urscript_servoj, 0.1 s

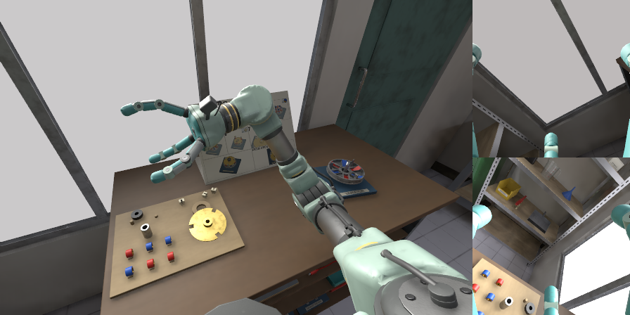R joints 53 31 -17 111 -95 87 -149, 459 -60 334, 2 99 -15, 99 0 17, 130, tips 0 -73 147, 64 36 147, -64 36 147. L joints 17 62 48 142 -132 94 -94, 398 391 413, 98 -20 -7, -21 -98 -5, 142, tips 0 82 147, 71 -41 147, -71 -41 147. Torso joints 356. Base. Head -30 36. Camera 100 -43 546, 70 -40 -59, -50 -87 0
servoj([0.9264, 0.5420, -0.2919, 1.9369, -1.6556, 1.5111, -2.6079]) # right
rq_move(21) # right
set_thumb([0.000, -0.073, 0.147]) # right
set_index([0.064, 0.036, 0.147]) # right
set_middle([-0.064, 0.036, 0.147]) # right
servoj([0.2970, 1.0853, 0.8331, 2.4861, -2.3088, 1.6328, -1.6385]) # left
rq_move(0) # left
set_thumb([0.000, 0.082, 0.147]) # left
set_index([0.071, -0.041, 0.147]) # left
set_middle([-0.071, -0.041, 0.147]) # left
set_torso([0.356])
set_base([0.000, 0.000, 0.0000])
set_head([-0.5193, 0.6265])

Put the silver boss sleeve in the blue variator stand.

servoj([1.0404, 0.5608, -0.3851, 1.8932, -1.7298, 1.5642, -2.4475]) # right
rq_move(48) # right
set_thumb([0.000, -0.066, 0.146]) # right
set_index([0.055, 0.031, 0.146]) # right
set_middle([-0.055, 0.031, 0.146]) # right
set_head([-0.5175, 0.6267])
